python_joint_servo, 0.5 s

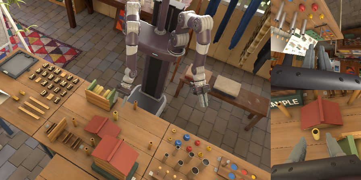R joints -32 37 50 66 64 -22 137, 557 30 160, 65 1 -76, 8 -100 5, 52. L joints 49 8 45 113 0 -36 0, 347 525 282, 50 58 -65, -76 65 1, 14. Torso joints 832. Base. Camera 1216 467 1352, -54 -27 -80, -51 86 6
right.servo_j([-0.550, 0.649, 0.868, 1.153, 1.118, -0.376, 2.388])
right.gripper.move(0.052)
left.servo_j([0.863, 0.134, 0.791, 1.966, 0.002, -0.620, -0.008])
left.gripper.move(0.014)
torso.move(0.832)
base.move(0.000, 0.000, 0.000)

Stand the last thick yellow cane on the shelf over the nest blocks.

right.servo_j([-0.538, 0.765, 0.849, 1.048, 1.137, -0.354, 2.433])
left.servo_j([0.864, 0.133, 0.791, 1.967, 0.001, -0.620, -0.007])
